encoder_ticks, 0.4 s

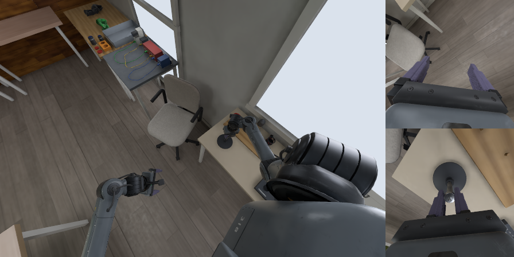R joints -11 12 42 76 -50 -69 -128, 253 -525 117, -1 0 -100, -70 -71 1, 25. L joints 40 18 -64 82 -74 -32 164, 400 2 247, -8 -30 -95, -53 82 -22, 94. Torso joints 733. Base. Camera 199 -49 1046, 28 -35 -89, -78 -62 0
1919,2187,2527,2915,1475,1267,589,25,2499,2257,1325,2982,1201,1687,3915,94,733,0,0,2048

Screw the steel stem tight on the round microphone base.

1941,2122,2582,2941,1593,1221,749,14,2500,2257,1325,2982,1201,1687,3915,94,733,0,0,2048
